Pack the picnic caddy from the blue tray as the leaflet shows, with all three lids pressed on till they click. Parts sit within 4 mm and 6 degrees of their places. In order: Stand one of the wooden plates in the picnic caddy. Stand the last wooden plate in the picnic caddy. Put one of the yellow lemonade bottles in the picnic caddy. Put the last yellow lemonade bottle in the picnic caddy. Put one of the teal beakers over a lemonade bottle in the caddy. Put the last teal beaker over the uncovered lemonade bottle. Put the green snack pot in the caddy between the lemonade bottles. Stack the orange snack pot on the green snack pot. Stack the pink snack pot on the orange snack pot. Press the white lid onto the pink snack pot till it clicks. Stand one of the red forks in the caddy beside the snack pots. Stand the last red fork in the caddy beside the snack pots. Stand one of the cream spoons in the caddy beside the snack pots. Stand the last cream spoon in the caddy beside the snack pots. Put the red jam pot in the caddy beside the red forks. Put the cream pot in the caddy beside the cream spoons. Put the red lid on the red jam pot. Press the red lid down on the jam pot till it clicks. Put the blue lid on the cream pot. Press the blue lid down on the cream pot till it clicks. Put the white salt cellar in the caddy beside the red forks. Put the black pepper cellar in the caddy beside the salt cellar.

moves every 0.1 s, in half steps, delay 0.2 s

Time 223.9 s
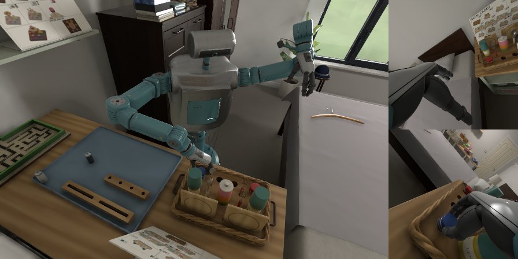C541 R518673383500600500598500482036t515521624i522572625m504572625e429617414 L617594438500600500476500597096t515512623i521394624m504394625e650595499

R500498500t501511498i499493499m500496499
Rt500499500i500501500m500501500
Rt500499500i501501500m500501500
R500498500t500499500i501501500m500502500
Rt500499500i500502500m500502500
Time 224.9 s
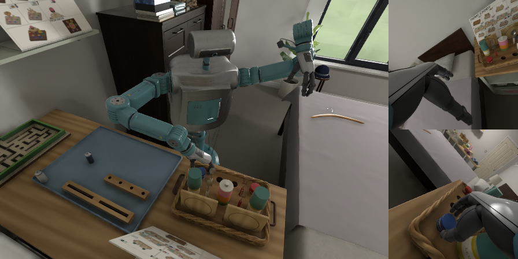C541 R518671383500600500598500482053t515512624i521580625m504580625e429616414 L618594438500600500476500597096t515512623i521394624m504394625e650595499

R535492490
R534502492t500501500
R525510495
R511516497
R504520499
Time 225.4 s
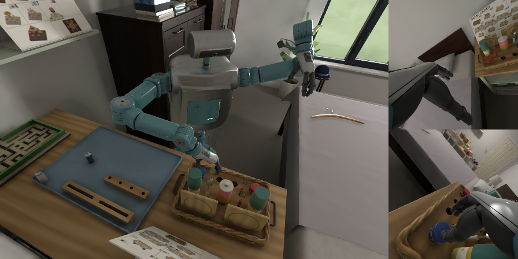C541 R525670381500600500598500482052t515513624i521580625m504580625e436616411 L618594438500600500476500597096t515512623i521394624m504394625e650595499

R500526500
R498532499t500503500
R496534499
R496536499t500505501
Rt500506501
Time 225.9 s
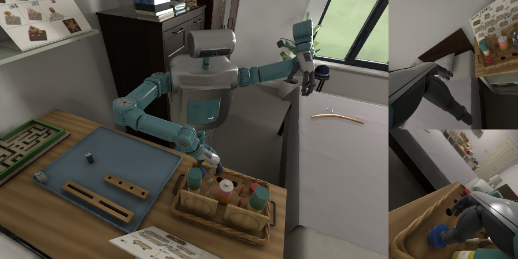C541 R526671381499600500598501482055t515510624i521580625m504580625e437616411 L617594438500600500476500597096t515512623i521394624m504394625e650595499

Rt500507501
Rt500508501
Rt499509500
R494532500t499507500i500501500m500501500
R496518501t499507500
R493500502t499507500e486498506
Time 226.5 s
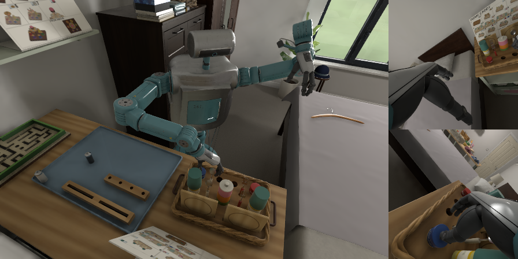C541 R526671381498600500598502482054t515511624i521580625m504580625e438616411 L617594438500600500476500597096t515512623i521394624m504394625e650595499

R482492505e474494511
R470488507t500505500
R463494509t500498500
R466504508t500502500i500497500m500497500
R480518504t500504500i500495500m500495500
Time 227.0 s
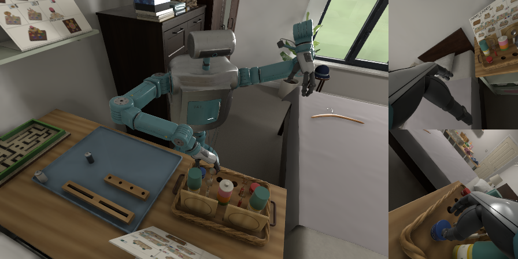C541 R521670382500600500598500482049t515517625i521581625m504581625e432615413 L617594438500600500476500597096t515512623i521394624m504394625e650595499

R493526502i500495500m500495500
R500520500t500504500i500495500m500495500
Rt500499500i500495500m500495500
Ri500495500m500499500
R500502500t501508498m501499499
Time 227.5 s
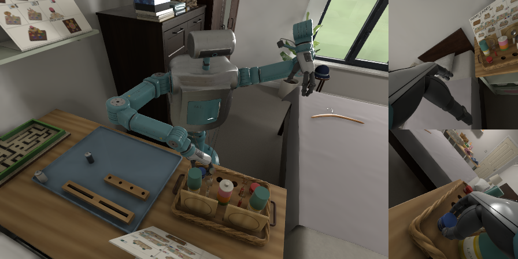C541 R518674383500600500598500482041t515519625i521575625m504574626e429617414 L617594438500600500476500597096t515512623i521394624m504394625e650595499

Rt502518497i500493499m501497499
Rt502524494i499489497m500494498
Rt502521495i499488497m500493498
R500496500t502521495i499486497m500492498
R500490500
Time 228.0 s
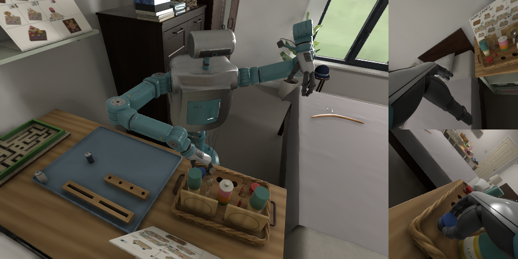C541 R518674383500600500598500482038t515522624i521574625m504574625e429617414 L618594438500600500476500597096t515512623i521394624m504394625e650595499

R501490498
R500494500
hold
hold
R500506500
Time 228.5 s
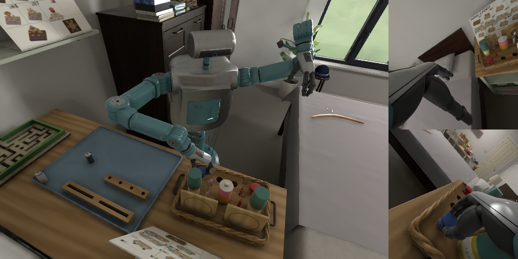C541 R518672383500600500598500482038t515521624i521574625m504574625e429617414 L618594438500600500476500597096t515512623i521394624m504394625e650595499

R500510500t501516497i500489498m500494499
R500510500t500505499i500496499m500498499
Rt500499500i500501500m500501500
R500502500t500499500i500502500
Rt500499500i500502500m500502500
